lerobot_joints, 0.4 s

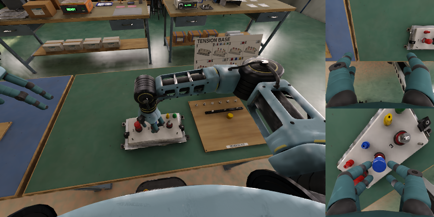R joints 87 18 -96 106 -94 84 42, 376 10 96, 0 0 -100, -69 -73 0, 32, tips 18 -24 131, 19 24 131, -19 24 131, -19 -23 131. L joints 108 80 -79 113 -75 115 -53, 378 362 310, 0 0 -100, 0 -100 0, 112, tips 19 66 131, 19 -66 131, -19 -66 131, -19 66 131. Torso joints 688. Base. Camera 125 -7 570, 57 -8 -82, -13 -99 0
{"right_j1.pos": 87.3, "right_j2.pos": 17.7, "right_j3.pos": -96.3, "right_j4.pos": 106.0, "right_j5.pos": -94.4, "right_j6.pos": 83.9, "right_j7.pos": 42.0, "right_grip.pos": 29, "right_thumb_x.pos": 18.3, "right_thumb_y.pos": -24.1, "right_thumb_z.pos": 130.6, "right_index_x.pos": 18.6, "right_index_y.pos": 24.0, "right_index_z.pos": 131.0, "right_middle_x.pos": -18.6, "right_middle_y.pos": 23.5, "right_middle_z.pos": 131.0, "right_ring_x.pos": -18.6, "right_ring_y.pos": -23.4, "right_ring_z.pos": 131.2, "left_j1.pos": 107.9, "left_j2.pos": 79.8, "left_j3.pos": -78.8, "left_j4.pos": 112.7, "left_j5.pos": -74.9, "left_j6.pos": 115.1, "left_j7.pos": -53.4, "left_grip.pos": 100, "left_thumb_x.pos": 18.6, "left_thumb_y.pos": 66.1, "left_thumb_z.pos": 131.0, "left_index_x.pos": 18.6, "left_index_y.pos": -66.1, "left_index_z.pos": 131.0, "left_middle_x.pos": -18.6, "left_middle_y.pos": -66.1, "left_middle_z.pos": 131.0, "left_ring_x.pos": -18.6, "left_ring_y.pos": 66.1, "left_ring_z.pos": 131.0, "t1.pos": 687.7, "forward.pos": 0.0, "left.pos": 0.0, "turn_left.pos": 0.0}

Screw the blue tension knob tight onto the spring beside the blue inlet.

{"right_j1.pos": 88.2, "right_j2.pos": 21.3, "right_j3.pos": -98.0, "right_j4.pos": 109.6, "right_j5.pos": -94.4, "right_j6.pos": 82.3, "right_j7.pos": -17.3, "right_grip.pos": 29, "right_thumb_x.pos": 18.3, "right_thumb_y.pos": -24.2, "right_thumb_z.pos": 130.6, "right_index_x.pos": 18.6, "right_index_y.pos": 24.6, "right_index_z.pos": 131.0, "right_middle_x.pos": -18.6, "right_middle_y.pos": 23.4, "right_middle_z.pos": 130.8, "right_ring_x.pos": -18.6, "right_ring_y.pos": -23.3, "right_ring_z.pos": 131.1, "left_j1.pos": 107.5, "left_j2.pos": 80.2, "left_j3.pos": -79.0, "left_j4.pos": 113.2, "left_j5.pos": -75.2, "left_j6.pos": 114.5, "left_j7.pos": -53.5, "left_grip.pos": 100, "left_thumb_x.pos": 18.6, "left_thumb_y.pos": 66.1, "left_thumb_z.pos": 131.0, "left_index_x.pos": 18.6, "left_index_y.pos": -66.1, "left_index_z.pos": 131.0, "left_middle_x.pos": -18.6, "left_middle_y.pos": -66.1, "left_middle_z.pos": 131.0, "left_ring_x.pos": -18.6, "left_ring_y.pos": 66.2, "left_ring_z.pos": 131.0, "t1.pos": 692.0, "forward.pos": -0.1, "left.pos": -0.1, "turn_left.pos": 0.0}
